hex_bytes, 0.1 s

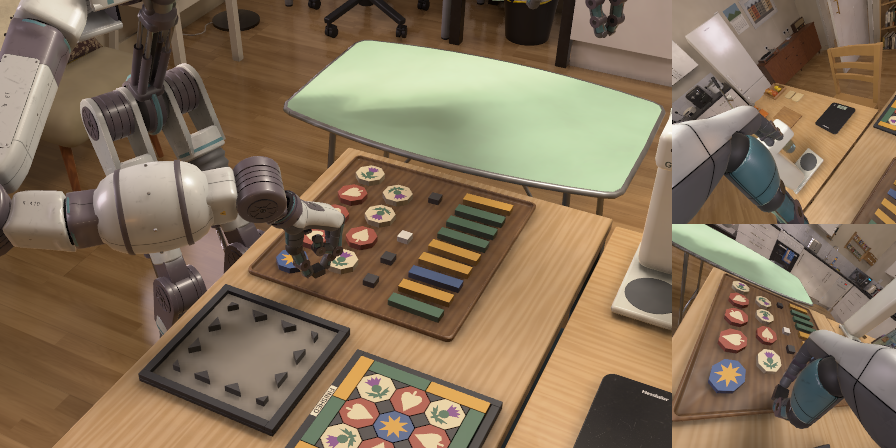R -50 1070 1327, 1 100 0, 84 -1 55, 7, tips 22 38 152, 24 77 154, 9 55 79. L 370 636 1437, 0 100 0, -65 0 76, 119, tips 22 14 152, 30 -130 154, 6 -130 154. Camera 1135, -1 59 80, 100 1 0

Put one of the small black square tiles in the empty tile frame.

7B06DD80280580487FFFF800800800800800800800800800800800800800800800000800800800800800800800800800
